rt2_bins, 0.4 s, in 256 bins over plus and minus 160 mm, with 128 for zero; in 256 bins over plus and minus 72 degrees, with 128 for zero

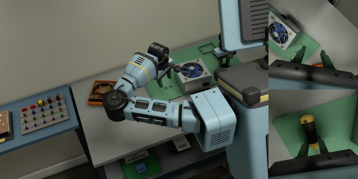R 594 -114 27, 0 -1 -100, -4 100 -1, 30. L 443 279 191, 13 -13 -98, -45 87 -17, 52. Base. Camera -572 575 1235, 69 -10 -71, -26 -96 -13

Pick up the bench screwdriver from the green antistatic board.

0 127 132 161 130 129 123 255 142 107 151 118 127 122 136 128 128 128
